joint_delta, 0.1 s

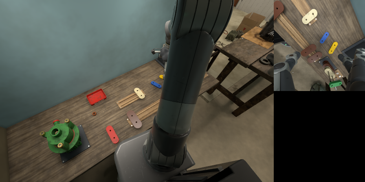R joints 33 23 0 105 -17 60 -20, 503 -284 236, 1 -1 -100, 88 -48 1, 125, tips 0 -75 176, 30 118 163, 0 73 178, -30 122 159. Torso joints 795. Base. Head -23 55. Camera 6 129 853, 53 -22 -82, -39 -92 0

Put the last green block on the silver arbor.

R479507531549508438467501t500500500i500506494m500501500r500503497 B500500500
